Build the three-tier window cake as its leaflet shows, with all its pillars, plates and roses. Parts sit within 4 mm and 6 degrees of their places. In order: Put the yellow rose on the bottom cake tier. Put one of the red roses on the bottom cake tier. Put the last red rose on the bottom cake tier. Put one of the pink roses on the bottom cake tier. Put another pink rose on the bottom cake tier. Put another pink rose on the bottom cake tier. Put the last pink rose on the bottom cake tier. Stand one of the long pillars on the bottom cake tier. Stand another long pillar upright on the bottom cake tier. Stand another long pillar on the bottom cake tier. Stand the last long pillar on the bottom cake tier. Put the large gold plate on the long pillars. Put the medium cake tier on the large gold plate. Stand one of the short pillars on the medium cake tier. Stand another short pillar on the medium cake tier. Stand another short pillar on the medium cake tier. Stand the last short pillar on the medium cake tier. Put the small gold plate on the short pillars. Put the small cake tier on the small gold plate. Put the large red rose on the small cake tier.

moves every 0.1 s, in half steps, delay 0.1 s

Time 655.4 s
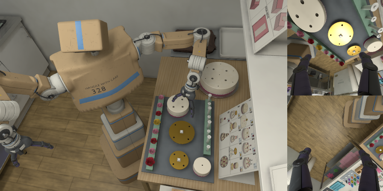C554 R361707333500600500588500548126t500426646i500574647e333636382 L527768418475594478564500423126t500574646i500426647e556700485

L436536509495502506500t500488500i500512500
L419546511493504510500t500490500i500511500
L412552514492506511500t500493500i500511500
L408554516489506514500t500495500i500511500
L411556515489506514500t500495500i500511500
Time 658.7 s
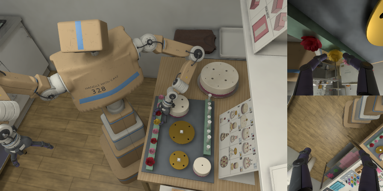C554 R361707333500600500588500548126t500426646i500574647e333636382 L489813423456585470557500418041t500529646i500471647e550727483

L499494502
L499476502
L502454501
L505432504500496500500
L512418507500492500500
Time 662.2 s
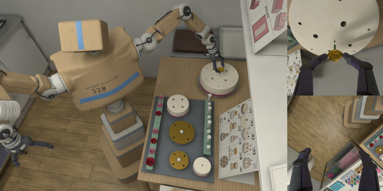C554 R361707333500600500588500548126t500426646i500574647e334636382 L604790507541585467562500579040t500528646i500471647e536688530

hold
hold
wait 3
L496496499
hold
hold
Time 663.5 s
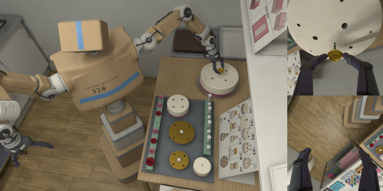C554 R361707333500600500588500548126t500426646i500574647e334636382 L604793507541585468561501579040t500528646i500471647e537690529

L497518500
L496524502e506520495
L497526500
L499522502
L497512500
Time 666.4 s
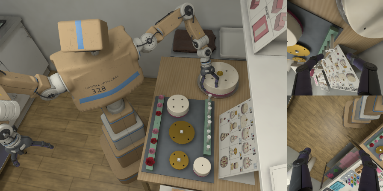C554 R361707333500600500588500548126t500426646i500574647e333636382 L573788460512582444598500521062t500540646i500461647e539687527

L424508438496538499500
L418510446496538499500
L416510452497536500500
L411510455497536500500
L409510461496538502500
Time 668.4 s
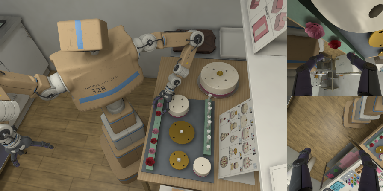C554 R361707333500600500588500548126t500426646i500574647e333636382 L492805440451576458566501425062t500540646i500461647e551713502

hold
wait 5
L500516503t500495500i500505500
L502532504
L500536503t500495500i500505500
L500532503t500495500i500505500
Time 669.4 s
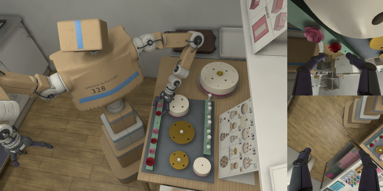C554 R361707333500600500588500548126t500426646i500574647e333636382 L492810440451576458566501425054t500535646i500465647e551717501

L499520502t500495500i500505500
Lt500495500i500505500
Lt500495500i500505500
Lt500495500i500505500
Lt500495500i500505500
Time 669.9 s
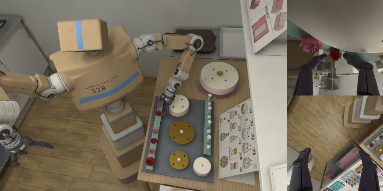C554 R361707333500600500588500548126t500426646i500574647e333636382 L492814440451576458566501425040t500528646i500472647e550719500

Lt500499500i500502500
Lt500495499i500508498
Lt500491497i500514496
Lt500488496i500517494
hold
Lt500488497i500518495
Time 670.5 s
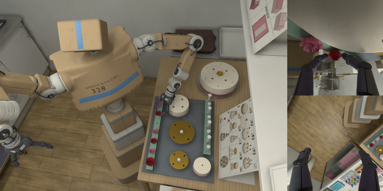C554 R361707333500600500588500548126t500426646i500574647e333636382 L492813440451577458566501425035t500525646i500474646e550719500

L499494502
L499476502
L500454500
L503432502500498500500
L511420506500494500500
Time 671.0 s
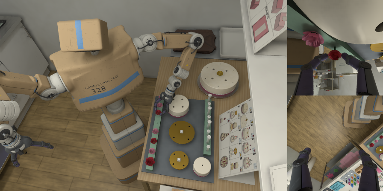C554 R361707333500600500588500548126t500426646i500574647e333636382 L492807440452577458567501425034t500525646i500474647e551713503

L528424516500482500500
L548436523500470500500
Re501502498 L563452530499464502500e473430565
L568468533499462502500
L570480533497460500500
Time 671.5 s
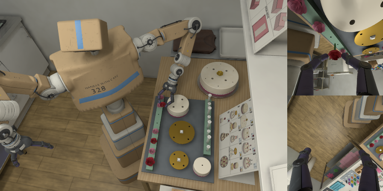C554 R361707333500600500588500548126t500426646i500574647e333636382 L505790445463577448582501443034t500525646i500474647e546694519

L572488534500460500500
L574492535500462500500
L571494536500462500500
L571494539498460499500
L568494539498462499500
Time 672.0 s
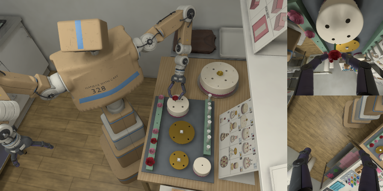C554 R361707333500600500588500548126t500426646i500574647e333636382 L525788454484577438597501476034t500525646i500474647e539685527

L567492541501462498500
L569492542501462498500
L568492543500462500500
L566494545500460500500e480492517
L565494547500460497500
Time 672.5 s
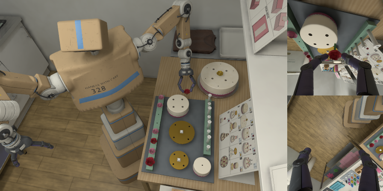C554 R361707333500600500588500548126t500426646i500574647e333636382 L544786465507577436599501512034t500525646i500474647e534680531

L562492544500462497500
L561492546500462500500
L561492549500462500500
L561492551501462498500
L559492552501462498500
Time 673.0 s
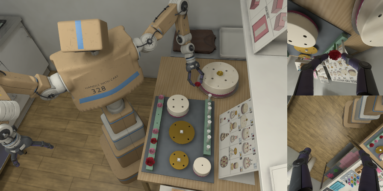C554 R361707333500600500588500548126t500426646i500574647e334636382 L563785478529577443589501546034t500525646i500474647e530678534

L557492553501460498500
L556492555501460498500e486502512
L553492555500462500500
L554492558500462500500
L554492558501462498500
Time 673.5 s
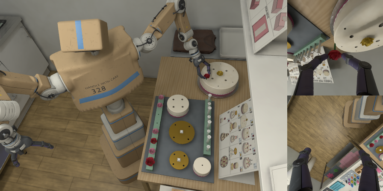C554 R361707333500600500588500548126t500426646i500574647e334636382 L579784493547577457567501575034t500525646i500474647e527678536

L553492560501460498500
L550492560501462498500
L550490560501462498500
L549492562501462498500
L546494562500462500500
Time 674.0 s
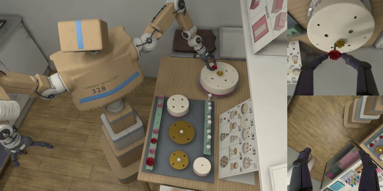C554 R361707333500600500588500548126t500426646i500574647e334636382 L594783510560577477536500593034t500525646i500474647e528679536

L546496562500462500500
L547500563501462498500
L547514563501464498500
L544526558501470498500
L529536542503482500500
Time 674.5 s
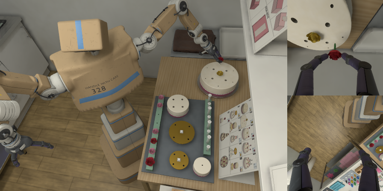C554 R361707333500600500588500548126t500426646i500574647e334636382 L608785528564577498502501600034t500525646i500474647e533685533

L510536517502494501500
L499520504
hold
hold
hold
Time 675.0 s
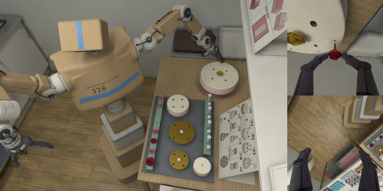C554 R361707333500600500588500548126t500426646i500574647e334636382 L610791531564577502497500600034t500525646i500474647e536689531

L499500502498500499500
L500504503496500499500
L499510502496500499500
L497516500
L497520500
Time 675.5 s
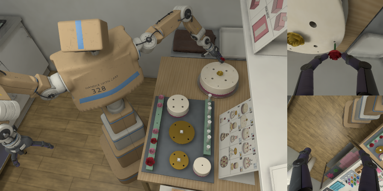C554 R361707333500600500588500548126t500426646i500574647e334636382 L611793532564577500497502600034t500525646i500474647e537691530

L497524500
L496528502
L496526502
L497514500
hold
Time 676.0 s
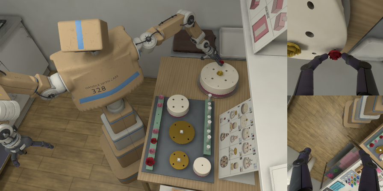C554 R361707333500600500588500548126t500426646i500574647e334636382 L611800532564577500497502600034t500525646i500474646e541696525

hold
hold
Lt500491497i500513497e506500495
Lt500497499i500504499
Lt500501500i500499500
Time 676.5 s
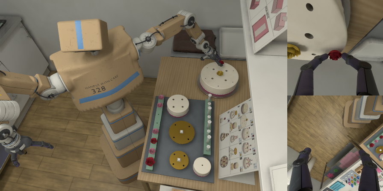C554 R361707333500600500588500548126t500426646i500574647e333636382 L611800532564577500497502600035t500525646i500474646e542696525

L499498502t500503500i500497500
Lt500505500i500495500
L499494502t500514500i500486500
Re500502500 L497476500t500512500i500490500e493482510
L496452499t500507500e480464523
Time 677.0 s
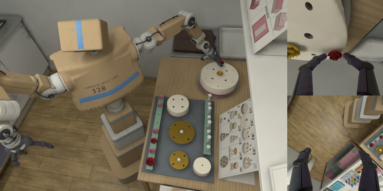C554 R361707333500600500588500548126t500426646i500574647e333636382 L611800532564577500497502600055t500536646i500464647e541695526

L493436492t500501500
L488430476500506500500
L478442446499518502500
L470464417499528502500
L465484401499532502500
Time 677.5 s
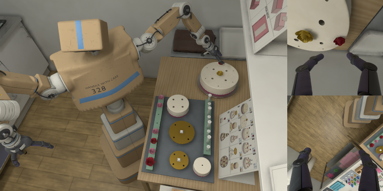C554 R361707333500600500588500548126t500426646i500574647e334636382 L607785520563577493509502600062t500540646i500461646e534682532

L461496396499536502500
L457502398500536503500
L456506399500536503500
L451508398500538503500
L450506400500538503500
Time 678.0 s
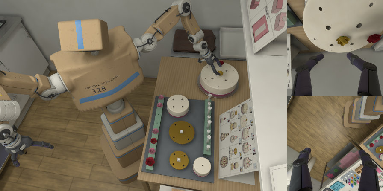C554 R361707333500600500588500548126t500426646i500574647e334636382 L597786495557579476537502593062t500540646i500461646e536682529

L446504402500536503500
L444506405499536502500
L443506407499536502500
L440506407500536503500
L436506409502538501500
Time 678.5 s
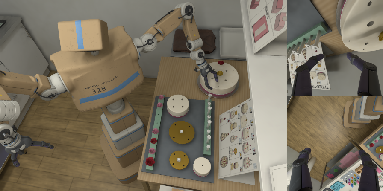C554 R361707333500600500588500548126t500426646i500574647e333636382 L582788468544580459566502575062t500540646i500461646e540685525

L432506411502538501500
L428506413502536501500
L427506417502536501500
L423506419502538501500
L422506421502536501500
